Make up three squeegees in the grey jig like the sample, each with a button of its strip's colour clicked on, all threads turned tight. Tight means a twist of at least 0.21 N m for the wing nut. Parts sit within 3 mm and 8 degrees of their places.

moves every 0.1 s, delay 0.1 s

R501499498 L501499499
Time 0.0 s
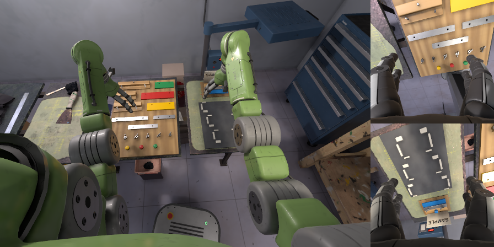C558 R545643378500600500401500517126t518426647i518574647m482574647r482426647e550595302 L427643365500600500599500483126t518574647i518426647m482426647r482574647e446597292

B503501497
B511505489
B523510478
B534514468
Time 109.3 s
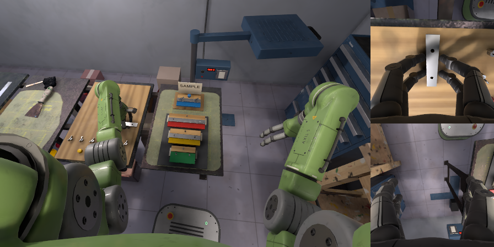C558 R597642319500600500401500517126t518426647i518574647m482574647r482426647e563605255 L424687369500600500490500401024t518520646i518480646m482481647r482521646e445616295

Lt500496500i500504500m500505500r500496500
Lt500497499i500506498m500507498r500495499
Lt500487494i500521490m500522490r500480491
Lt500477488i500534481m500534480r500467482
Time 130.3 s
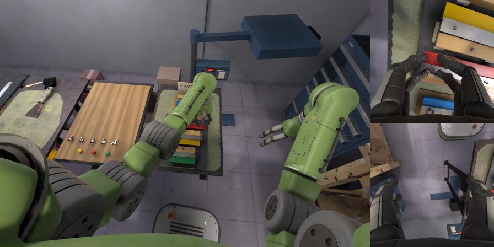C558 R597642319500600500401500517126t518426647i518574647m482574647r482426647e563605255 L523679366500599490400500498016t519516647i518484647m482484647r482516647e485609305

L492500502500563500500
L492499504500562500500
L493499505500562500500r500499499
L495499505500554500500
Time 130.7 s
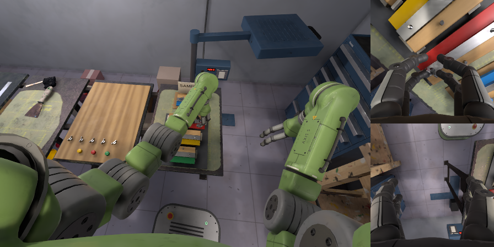C558 R597642319500600500401500517126t518426647i518574647m482574647r482426647e563605255 L519678368492599493436500577016t519516647i518484647m482484647r482516647e486612305

L499497501500513500500
L502495495500468500500r500498499
L504493493500443500500
L505493493500437500500r500499500
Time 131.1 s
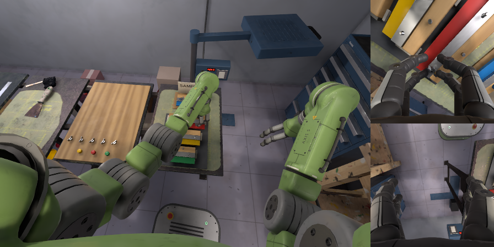C558 R597642319500600500401500517126t518426647i518574647m482574647r482426647e563605255 L520677367492599493436500577016t519516647i518484647m482484647r482515646e486612305

L506493495500437500500r500500501e499491502
L507494496500437500500e498494501
L507495499500437500500e498495501
L507496501500437500500
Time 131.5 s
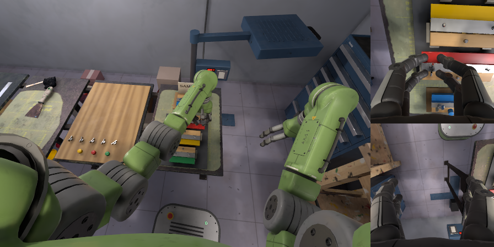C558 R597643319500600500401500517126t518426647i518574647m482574647r482426647e563606255 L523676366500599490400500498016t519516647i518484647m482484646r482515647e485609305

L507498502500438500500
L506499504500438500500
L505499506500437499500
L503499506500437499500
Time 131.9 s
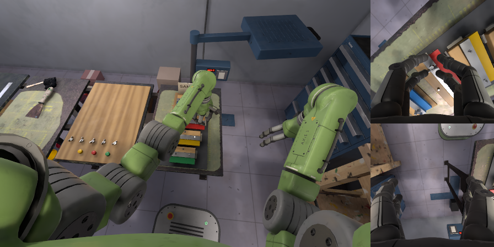C558 R597643319500600500401500517126t518426647i518574647m482574647r482426647e563606255 L526676368508599494439500421016t519516647i518484647m482484646r482515647e484607304

L501499506500437500500
L499499507500438500500
L497499508501437500500
L496499507501441500500e500500497
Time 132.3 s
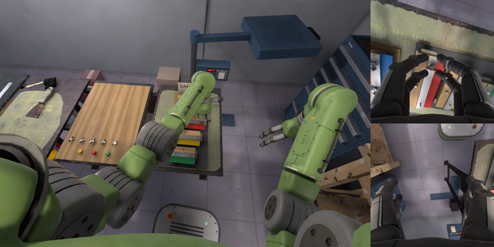C558 R597643319500600500401500517126t518426647i518574647m482574647r482426647e563606255 L527676371510599502525500403016t519516647i518484647m482484646r482515647e483606303

L497499503500463500500
L499499501500486500500
hold
hold
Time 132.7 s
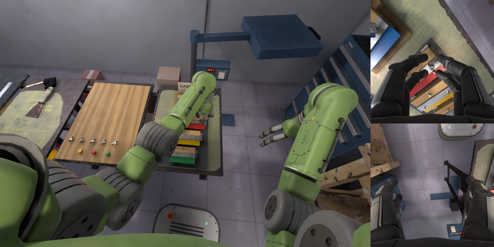C558 R597643319500600500401500517126t518426647i518574647m482574647r482426647e563606255 L526675373508599506564500423016t519516647i518484647m482484646r482515647e483605302

L499507498
L499514498500504500500
L500512496500525500500
L502505493500547500500
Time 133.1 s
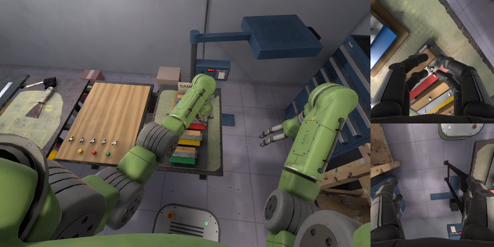C558 R597643319500600500401500517126t518426647i518574647m482574647r482426647e563606255 L526679373508600506560500420016t519516647i518484647m482484646r482515647e483606302

L501501491500560499500
L500499491500563499500
L498499491500563500500
L496499491500563500500
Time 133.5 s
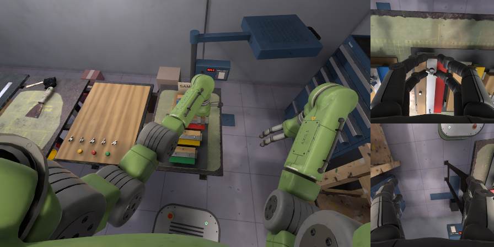C558 R597643319500600500401500517126t518426647i518574647m482574647r482426647e563606255 L527680369510599498480500402016t519516647i518484647m482484647r482516647e483608303

L494499492500563500500r500500499
L493499493500562500500
L492499495500563500500r500499499e503504504
Re501500501 L491499497500563500500e503506504
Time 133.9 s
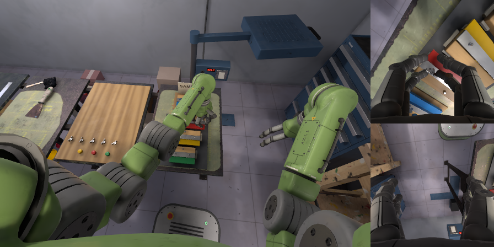C558 R597643319500600500401500517126t518426647i518574647m482574647r482426647e563606255 L525680366505599491411500454016t519516647i518484647m482484647r482516646e484608304

L491499498500562500500e503505503
Re501499501 L491499500500563500500e503505502
L492499502500562500500m500501500
L492499504500563500500r500498500
